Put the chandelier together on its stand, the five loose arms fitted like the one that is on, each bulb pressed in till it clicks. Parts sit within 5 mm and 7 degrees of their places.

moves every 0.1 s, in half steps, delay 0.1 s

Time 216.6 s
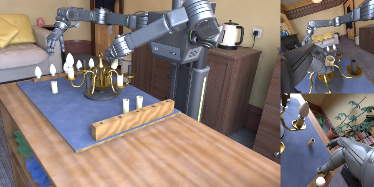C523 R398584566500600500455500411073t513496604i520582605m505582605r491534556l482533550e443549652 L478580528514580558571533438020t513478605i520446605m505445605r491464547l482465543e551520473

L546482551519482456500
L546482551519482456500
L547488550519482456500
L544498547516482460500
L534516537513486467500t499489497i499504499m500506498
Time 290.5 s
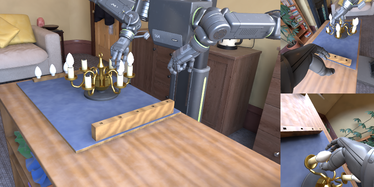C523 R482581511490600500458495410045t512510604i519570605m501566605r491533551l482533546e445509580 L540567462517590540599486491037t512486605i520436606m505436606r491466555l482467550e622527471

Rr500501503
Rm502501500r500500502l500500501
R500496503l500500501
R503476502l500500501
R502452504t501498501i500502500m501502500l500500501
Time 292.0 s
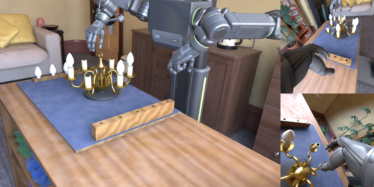C523 R452567527493600499459497409050t513508605i519570605m505570605r492534555l482533549e437508616 L540567462517590540599486491037t512486605i520436606m505436606r491466555l482467550e622527472

R368506574500498497500
R368512574
R368522574501500498500
R369532573501500498500
R373542571501500498500e509536543
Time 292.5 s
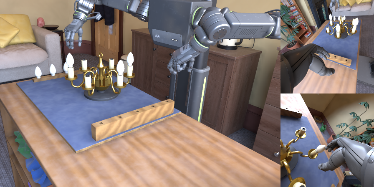C523 R425569541495600499460498409050t513508605i519570605m505570605r492534555l482533549e438517637 L540567462517590540599486491037t512486605i520436606m505436606r491466555l482467550e622527472

R376548571500500497500e508528532
R377554569
R377556569501498498500
R377558569501498498500
R377558569
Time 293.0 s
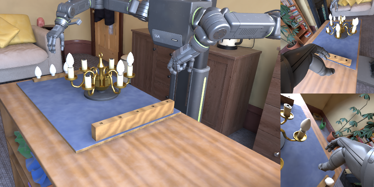C523 R400579555498600500460499408050t513508605i519570605m505570605r492534555l482533549e440524644 L540567462517590540599486491037t512486605i520436606m505436606r491466555l482467550e622527471

R379558567500500500500
R380560566500500500500
R384562564
R395564560500500500500
R423564544e481536447
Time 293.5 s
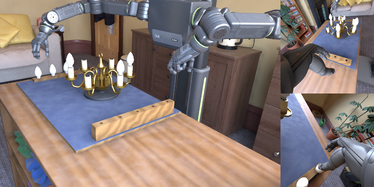C523 R376591568500600500461500408050t513508605i519570605m505570605r492534555l482533549e437530639 L540567462517590540599486491037t512486605i520436606m505436606r491466555l482467550e622527472

R452560529500498500500
R477542513
hold
hold
hold
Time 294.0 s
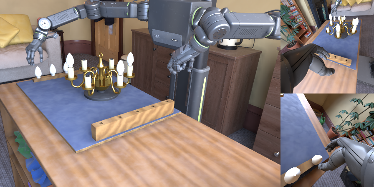C523 R368601572500600500461500408050t513508605i519570605m505570605r492534555l482533549e435536632 L539567462517590540599486491037t512486605i520436606m505436606r491466555l482467550e623527472

hold
hold
hold
R503498500
R504498498
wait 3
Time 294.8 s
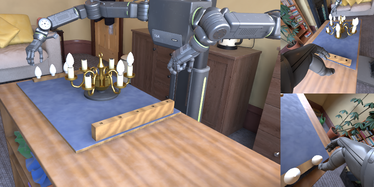C523 R368601572500600500461500408050t513508605i519570605m505570605r492534555l482533549e435536632 L540567462517590540599486491037t512486605i520436606m505436606r491466555l482467550e622527472

hold
R502514501
R503532500
R504546501
R502552501
R502548501
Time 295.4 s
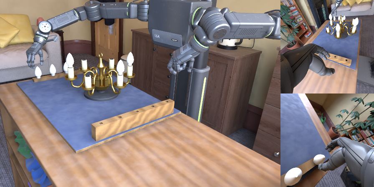C523 R368606572500600500461500408050t513508605i519570605m505570605r492534555l482533549e435538631 L540567462517590540599486491037t512486605i520436606m505436606r491466555l482467550e622527472

R502538501t500501500i500498500m500497500l501499501
R503526502t500504500i500495500m500495500
R503518502m500495500
Rt500504500i500495500m500495500
Rt500504500i500495500m500495500
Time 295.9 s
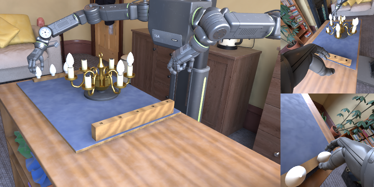C523 R368612572500600500461500408042t513511605i519566605m505565605r492534555l482532550e435542629 L540567462517590540599486491037t512486605i520436606m505436606r491466555l482467550e622527472

Rt500504500i500495500m500495500
Rt500504500i500495500m500495500
Rt500505500i501494500m500495500
Rt499505500i501494500m500495500
Rt499506500i500494500m500495500
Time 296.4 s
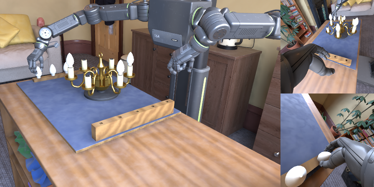C523 R368613572500600500461500408028t513517605i520558606m505558605r492534555l482532550e435543629 L540567462517590540599486491037t512486605i520436606m505436606r491466555l482467550e622527472

Rt500505499i499498499m500498499
R502498501t501512497i499495498m500496498r500500498l500500498
R502496501t502519494i499492497m500493496
R502490501t502519495m500492497r500500497l501500498
R503480500t502519495i499490498m500490497l501500498
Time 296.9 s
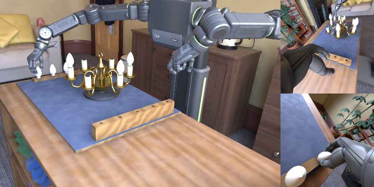C523 R368613572500600500461500408025t513519604i520556605m505558605r492534554l482532549e435543629 L539567462517590540599486491037t512486605i520436606m505436606r491466555l482467550e622527472

R502470501t502518495m500489496r500500498
R502466501i498490497r500500498l500500498
R502474501r500500498l500500498
hold
R502492501m499492497r500500498l500501498
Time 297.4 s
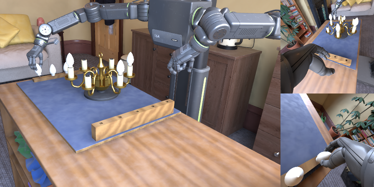C523 R368608572500600500461500408023t513520604i520556605m505556605r492533551l482533546e435540630 L540567462517590540599486491037t512486605i520436606m505436606r491466555l482467550e622527472

hold
hold
Rr500501499l500501499
R507496498
R519486482e500482503
R535474462e499470504
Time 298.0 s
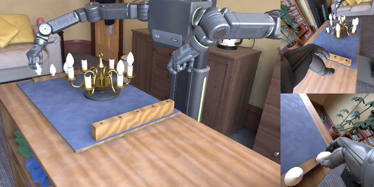C523 R368607572500600500461500408023t513520604i520556605m504556605r492534548l482534544e435540630 L539567462517590540599486491037t512486605i520436606m505436606r491466555l482467550e622527472

R556460435499502502500r500501499l500501499
R572448414
R585440401498502503500
R591436396
R593434395498500503500r499501499
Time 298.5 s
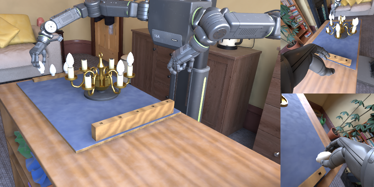C523 R378600559499600500460499408023t513520604i520556605m504556605r492535547l482535543e435532632 L540567462517590540599486491037t512486605i520436606m505436606r491466555l482467550e622527472

R593434395498502503500
R593432395498502503500e495462458
R593434395498502503500e496468453
R591434394498502503500
R591434394498502503500
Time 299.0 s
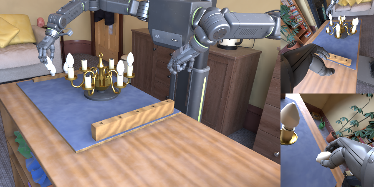C523 R394589540497600499460498408023t513520604i520556605m504556605r491536547l482535543e435523626 L540567462517590540599486491037t512486605i520436606m505436606r491466555l482467550e622527471

R594436393
R599438397498502503500e506454421
R607444403
R613450411498502503500
R625464422498500503500
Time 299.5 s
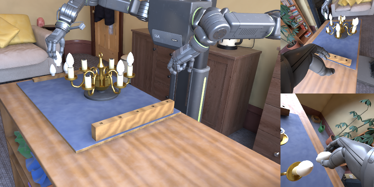C523 R415575517494600498459496409023t513520604i520556605m504556605r491536547l482535543e435515612 L540567462517590540599486491037t512486605i520436606m505436606r491466555l482467550e622527472

R633476434498502503500e519466424
R638492448498502503500
R632506458498502503500
R601526472
R565538485
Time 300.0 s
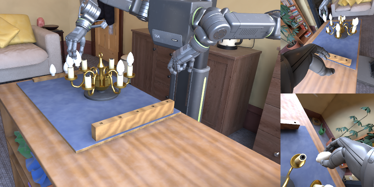C523 R440571503491600497458494410023t513520604i520556605m504556605r491536547l482535543e438509598 L540567462517590540599486491037t512486605i520436606m505436606r491466555l482467550e623527472

R534534496
hold
hold
hold
R502500501
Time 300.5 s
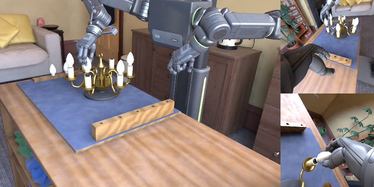C523 R448576501491600496458493410023t513520604i520556605m504556605r491536547l482535543e439511593 L540567462517590540599486491037t512486605i520436606m505436606r491466555l482467550e622527472

hold
hold
R499502504
R499506504
R499512504
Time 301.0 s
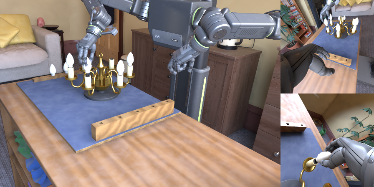C523 R449577501491600497458493410023t513520604i520556605m504556605r491536547l482535543e439511593 L540568462517590540599486491037t512486605i520436606m505436606r491466555l482467550e623527472

R500514503
R500514503
R500512503e502502491
R500508503
hold
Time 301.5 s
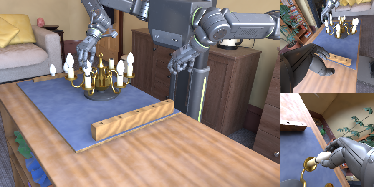C523 R449579501491600497458493410023t513520604i520556605m504556605r491536547l482535543e439513592 L540567462517590540599486491037t512486605i520436606m505436606r491466555l482467550e623527472

hold
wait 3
R499500504
hold
hold
R499498504
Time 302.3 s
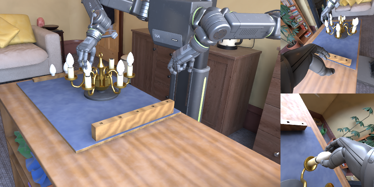C523 R448580501491600497458493410023t513520604i520556605m504556605r491536547l482535543e439512592 L540568462517590540599486491037t512486605i520436606m505436606r491466555l482467550e623527472

hold
hold
R499500504t502528490i498485495m500487495r500500501l500500501
R499502504t504540481i497478492m500481491
R499506504t504540480i497478491
R500508503t505541479i497477490m499479489r500501500
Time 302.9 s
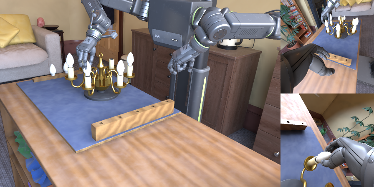C523 R448580501491600497458493410022t512521604i519555605m505556605r491536548l481535543e439513592 L540567462517590540599486491037t512486605i520436606m505436606r491466555l482467550e623527472

R500512503t506541479l501500499
R500518503m497478489
R500522503t510541479i492481492m495477489r500500499
R499526504t514540479m494476488
R496526505
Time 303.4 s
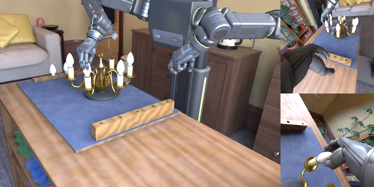C523 R449581501491599496458492410020t504522603i520553605m505557605r491536547l482535543e439513592 L540567462517590540599486491037t512486605i520436606m505436606r491466555l482467550e622527472

R495528506t513540479i499479491m500478489
hold
hold
hold
R499524504
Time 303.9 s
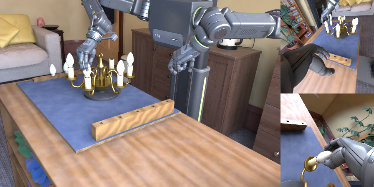C523 R448582501491599495457492410020t508523603i524554605m509558605r491536547l482535542e438514592 L540567462517590540599486491037t512486605i520436606m505436606r491466555l482467550e622527471

hold
hold
R498514506
R498506506t508531487i494485495m496482493
R498498506t503511497i498495498m498493498
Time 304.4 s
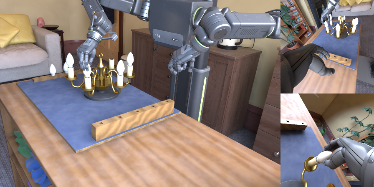C523 R449582501491599496457492410020t506523603i524553605m509558605r491536547l482535542e438514591 L540567462517590540599486491037t512486605i520436606m505436606r491466555l482467550e622527471

R498494506501500498500t501499500i500501500m500501500
R498494506t501499500i501501500
Rt500499500i501502500m501502500
Rt500499500i501502500m501503500
Rt501496500i500506500m500506500r500499501l500499501
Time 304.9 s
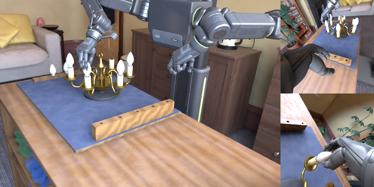C523 R448581501492600496457493410026t507519604i524556605m509560605r491536547l482535542e438514592 L540567462517590540599486491037t512486605i520436606m505436606r491466555l482467550e622527471

Rt504490500i498511500m498510500l501498502
Rt505491501i498511501m497508500r500498505l500499503
Ri497507500m497503500r500499504l500499503
Rt502498501i497503500l500499505
Rt501500500r500500502
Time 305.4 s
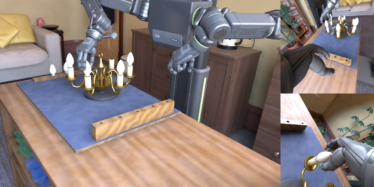C523 R448581501492600496457493410046t511510604i522568605m506569605r492534551l482533546e438514592 L540567462517590540599486491037t512486605i520436606m505436606r491466555l482467550e623527472

Rt501501500i499500500m499499500l501500503
R500496503r500500502
R502476504
R502452507t500498500i500502500m500502500r500500502l500500501e508468509
R498426519
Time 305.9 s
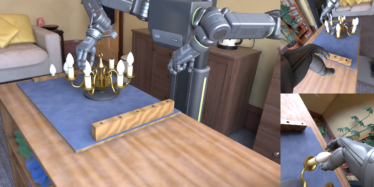C523 R448579501492600496457493410045t512510605i520568605m505568606r492534554l482533550e438513593 L540567462517590540599486491037t512486605i520436606m505436606r491466555l482467550e623527472

R486414534
R459432565501500498500
R434460591
R416484610502498497500e485512623
R409494619501498496500e491522628
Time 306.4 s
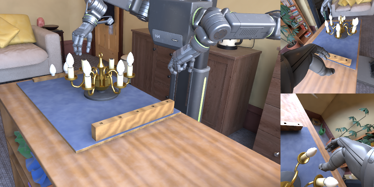C523 R442567511492600497457493410049t512509604i520570605m505570605r492534555l482533550e438507604 L540567462517590540599486491037t512486605i520436606m505436606r491466555l482467550e623527472

R408498621501498496500e498528628
R408502621501498496500e505536623
R409508619502498497500
R409516619502498497500
R410528618502498497500
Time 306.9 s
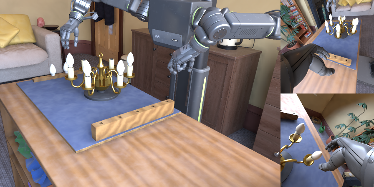C523 R423567535495600497459495409049t512509604i520570605m505570605r492534555l482533550e438513630 L540567462517590540599486491037t512486605i520436606m505436606r491466555l482467550e623527472

R410538615502498497500
R412550612
R415560611502500497500
R416566610502500497500
R418570608502498497500
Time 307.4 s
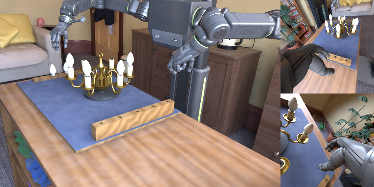C523 R405576557498600498459497409049t512509604i520570605m505570605r492534555l482533550e441524647 L540567462517590540599486491037t512486605i520436606m505436606r491466555l482467550e622527471

R419570607
R419572607501498498500
R423572602
R430574593501498498500
R447570570
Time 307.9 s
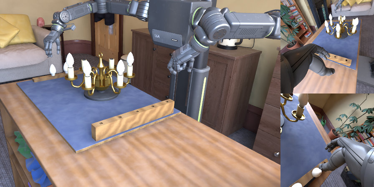C523 R389590577500600499461499408049t512509604i520570605m505570605r492534555l482533550e445531654 L540567462517590540599486491037t512486605i520436606m505436606r491466555l482467550e622527471

R467562545
R484544523502500501500
hold
hold
hold
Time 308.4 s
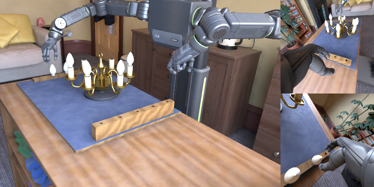C523 R383600585500600499461500408049t512509604i520570605m505570605r492534555l482533550e444534653 L539567462517590540599486491037t512486605i520436606m505436606r491466555l482467550e622527471

hold
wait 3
R502498497
hold
hold
hold
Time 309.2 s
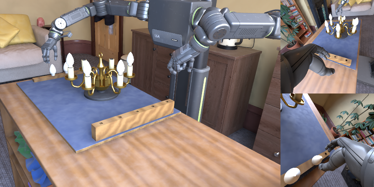C523 R383601584500600500461500408049t512509604i520570605m505570605r492534555l482533550e444534653 L539567462517590540599486491037t512486605i520436606m505436606r491466555l482467550e622527471

hold
R502514501
R502532501
R502548501
R502554501
R502548501
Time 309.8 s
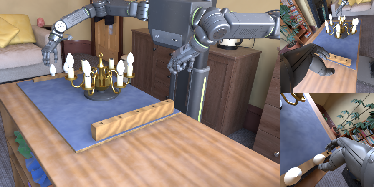C523 R383606584500600500461500408049t512509604i520570605m505570605r492534555l482533550e443535652 L540567462517590540599486491037t512486605i520436606m505436606r491466555l482467550e622527471

R503538500t501503500i500497500m500497500e490502484
R503526500t501505500i500495500m500495500e493500487
R502518501t500505500i500495500m500495500
Rt500505500i500495500m500494500
Rt500504500i500495500m500494500
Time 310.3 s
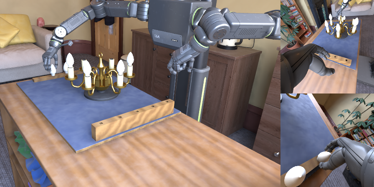C523 R383613584500600500461500408040t513513605i520565605m505565606r492534555l482533550e442536649 L540567462517590540599486491037t512486605i520436606m505436606r491466555l482467550e622528471

Rt500504500i500495500m500494500
Rt500504500i500495500m500494500
Rt500504500i500495500m500494500
Rt500504500i500495500m500494500
Rt500499500i500495500m500500499
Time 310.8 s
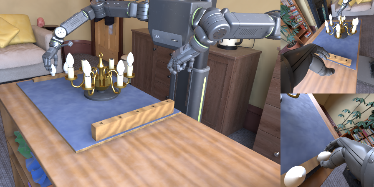C523 R383613584500600500461500408028t513517605i520558605m505557606r492534555l482533550e441536649 L540567462517590540599486491037t512486605i520436606m505436606r491466555l482467550e622528471

Rt500505499i499498499m500497498
Rt501513497i499496498m500494497r500500498l500500498
R502496501t501519495i499494498m500492497l501500498
R502490501t501514497i499495499m500493498r500500498
R503480500r500500498l501500498
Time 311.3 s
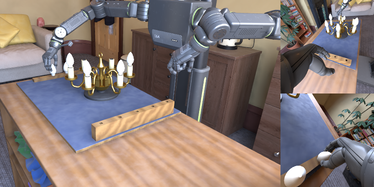C523 R383613584500600500461500408025t513519604i520557605m506557605r492534553l482533549e441536649 L539567462517590540599486491037t512486605i520436606m505436606r491466555l482467550e622528471

R503470500r500500498
R503466500i499494498m499492497r500500498l500500498
R502474501t501513497r500500498l500500498
Rt501514497m499491497r500500498
R502492501i499494499r500500498l500500498
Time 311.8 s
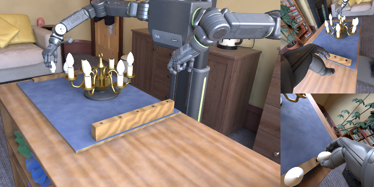C523 R383608584500600500461500408025t512519604i520557605m505557605r492534550l482533546e442535650 L540567462517590540599486491037t512486605i520436606m505436606r491466555l482467550e622528471

Rm500492497r500501498
hold
hold
R522484492t501515496i499493498m500491497r500501499l500501499
R542468482t501516496
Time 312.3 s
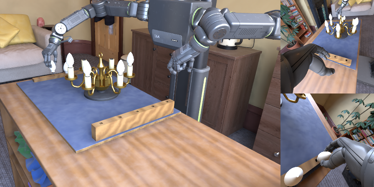C523 R383608584500600500461500408025t512519604i520557605m505557605r492535548l482533544e442535651 L539567462517590540599486491037t512486605i520436606m505436606r491466555l482467550e622528471

R567448469500502500500
R586434461t502517495i499492498m500490496r499501499l500501499
R600424454t502518495
R606420449498502499500
R609418448498504499500
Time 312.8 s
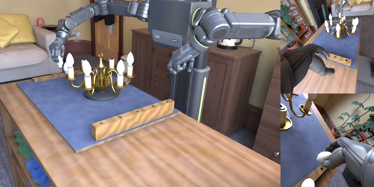C523 R398597577500600500460500408025t512519604i520557605m505557606r491536547l481535543e446533657 L540567462517590540599486491037t512486605i520436606m505436606r491466555l482467550e622528471

R611416450
R611416450
R611418450497502500500
R609424451
R603434453498502499500
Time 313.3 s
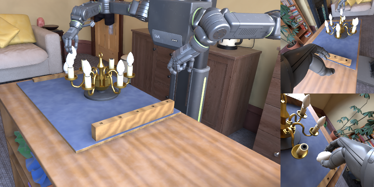C523 R419581567500600499458499409025t512519604i520557605m505557606r491536547l481535543e449533661 L540567462517590540599486491037t512486605i520436606m505436606r491466555l482467550e622528471

R582468463
R555500475
R530514488
R514512495
hold
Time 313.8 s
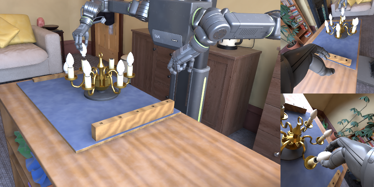C523 R432576561500600498457499410025t512519604i520557605m505557606r491536547l481535543e447531658 L540567462517590540599486491037t512486605i520436606m505436606r491466555l482467550e622528471

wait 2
R502500501
hold
R502502501500500503500
R503504502498500509500
R503508502499500512500
R503510502
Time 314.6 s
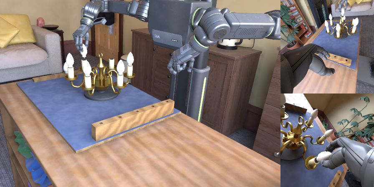C523 R432577561500600498457499410025t512519604i520557605m505557606r491536547l481535543e447531658 L540567462517590540599486491037t512486605i520436606m505436606r491466555l482467550e622528471

R502514501
R502514501
R502512501
hold
hold
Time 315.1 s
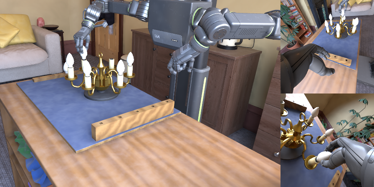C523 R432580561495600498458496410025t512519604i520557605m505557606r491536547l481535543e447532658 L540567462517590540599486491037t512486605i520436606m505436606r491466555l482467550e622528471

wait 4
R500500503
hold
hold
R500500503t503527490i499486495m499485493r500500501
R500502503498500499500t505539481i498480492m499479489
R500506503t505539481i497480492m499478489
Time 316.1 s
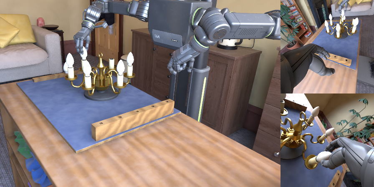C523 R432581561495600498458496410023t512520604i521556605m505556605r491536547l481535543e447532658 L540567462517590540599486491037t512486605i520436606m505436606r491466555l482467550e622528471

R500510503t505540480i496480492m498477489
R502514504t507540480m497476488r500500499
R500518503t508539480i496480492
R500522503
R500526503
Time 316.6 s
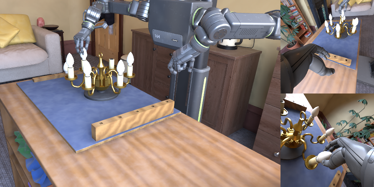C523 R432581561495600497458495410022t509521604i522555605m504557605r491536547l481535543e447532658 L540567462517590540599486491037t512486605i520436606m505436606r491466555l482467550e622527471

R500528503t508540479m500478489
R500530503
hold
R502526501
hold
